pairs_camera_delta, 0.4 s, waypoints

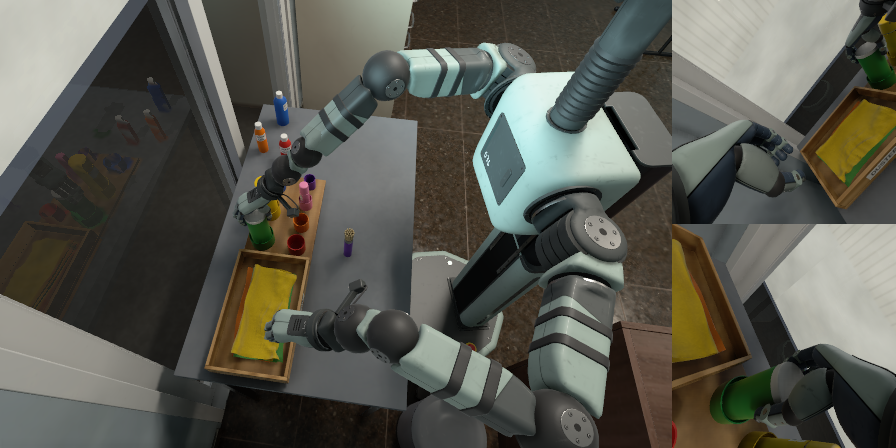R -213 -12 986, -6 47 88, -97 18 -16, 50, tips 13 5 105, 17 67 106, 3 67 106, -10 63 103. L -85 200 708, -15 46 88, 97 24 4, 24, tips 12 -21 104, 17 -58 105, 3 -58 105, -10 -58 102. Base. Camera 971, 1 -50 -87

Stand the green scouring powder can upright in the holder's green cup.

R: position x=+0 y=+0 z=-1 rotation rx=-0.5 ry=+0.2 rz=+0.1 grip=+3 thumb thumb_x=+0 thumb_y=-1 thumb_z=+0 index index_x=+0 index_y=+1 index_z=+0 middle middle_x=+0 middle_y=+1 middle_z=+0 ring ring_x=+0 ring_y=+1 ring_z=+0 | L: position x=+0 y=+0 z=+0 rotation rx=-0.1 ry=+0.0 rz=+0.0 grip=+1 thumb thumb_x=+1 thumb_y=+1 thumb_z=+1 index index_x=+1 index_y=-1 index_z=+0 middle middle_x=+0 middle_y=-1 middle_z=+1 ring ring_x=+0 ring_y=+1 ring_z=+0 | base forward=+0 left=+0 turn_left=+0.0
